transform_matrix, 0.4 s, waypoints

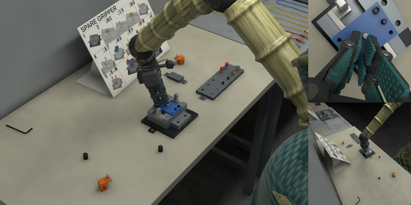R 760 -293 85, -23 -18 -96, -63 78 0, 8. Base. Camera -110 747 1164, 51 -59 -63, -75 -66 0
matrix: -0.742 -0.632 -0.225 0.760 -0.606 0.775 -0.178 -0.293 0.287 0.005 -0.958 0.085; gripper: 0.008
base: 0.000 0.000 0.000

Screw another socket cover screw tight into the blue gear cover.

matrix: -0.747 -0.623 -0.232 0.759 -0.596 0.782 -0.183 -0.293 0.295 0.001 -0.955 0.083; gripper: 0.023
